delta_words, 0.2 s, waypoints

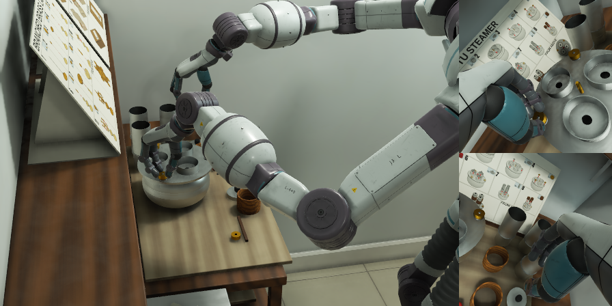R -108 969 1902, 1 100 0, -100 1 6, 32, tips 21 31 153, 34 84 155, 9 84 154. L -175 1016 1580, -1 100 -2, 92 0 -40, 12, tips 21 -41 153, 34 -75 155, 9 -74 154. Base. Camera 1174, 0 52 85, 100 -1 0

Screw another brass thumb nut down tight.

R left 1 away 1t500500500i500500500m500500500 L down 3 near 1 tipaway 1 cw 23 tipright 1 close 3t500499501i500502500m500502499 B500500500
